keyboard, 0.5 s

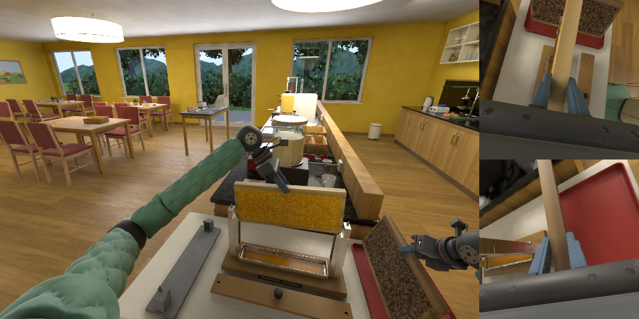R 522 513 507, -8 72 69, 91 34 -25, 25. L 156 358 643, 60 78 -17, -26 0 -96, 25. Camera 1488, 0 37 93, 100 0 0

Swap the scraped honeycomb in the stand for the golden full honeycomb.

R> x25 L> d4 f28 s1 i1 j3 x25
